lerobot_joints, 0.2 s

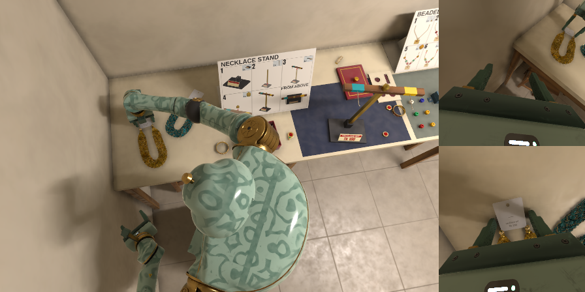R joints 56 21 -43 40 74 -95 -93, 576 -316 832, 1 1 -100, -77 -63 -1, 69. L joints 32 50 -72 130 16 -65 -103, 401 117 931, 69 -37 -62, -48 -88 0, 79. Torso joints 400. Base. Camera 48 102 2109, 11 -31 -94, -94 -34 0
{"right_j1.pos": 55.9, "right_j2.pos": 21.1, "right_j3.pos": -43.1, "right_j4.pos": 40.0, "right_j5.pos": 74.3, "right_j6.pos": -95.2, "right_j7.pos": -92.9, "right_grip.pos": 63, "left_j1.pos": 32.0, "left_j2.pos": 50.4, "left_j3.pos": -71.8, "left_j4.pos": 129.9, "left_j5.pos": 16.1, "left_j6.pos": -65.1, "left_j7.pos": -103.0, "left_grip.pos": 71, "t1.pos": 399.9, "forward.pos": 0.0, "left.pos": 0.0, "turn_left.pos": 0.0}

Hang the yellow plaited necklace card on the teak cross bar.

{"right_j1.pos": 55.9, "right_j2.pos": 20.9, "right_j3.pos": -43.1, "right_j4.pos": 39.2, "right_j5.pos": 74.1, "right_j6.pos": -94.4, "right_j7.pos": -93.4, "right_grip.pos": 26, "left_j1.pos": 32.2, "left_j2.pos": 50.4, "left_j3.pos": -71.8, "left_j4.pos": 129.8, "left_j5.pos": 16.3, "left_j6.pos": -65.0, "left_j7.pos": -103.1, "left_grip.pos": 71, "t1.pos": 399.7, "forward.pos": 0.2, "left.pos": -0.1, "turn_left.pos": 0.0}
